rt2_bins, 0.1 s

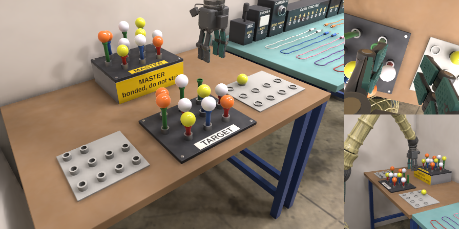R 699 -262 177, 0 1 -100, -29 -96 -1, 54. Camera 257 476 514, 54 -63 -56, -78 -63 -4

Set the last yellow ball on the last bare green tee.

0 124 112 120 128 128 128 133
